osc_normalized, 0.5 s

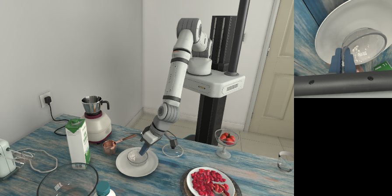R 673 202 38, 32 -33 -89, 92 34 20, 4. Camera 1085 751 586, -57 -72 -39, -79 62 1

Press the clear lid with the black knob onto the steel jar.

[0.000, 0.000, 0.000, 0.000, 0.000, 0.000, 0.54]
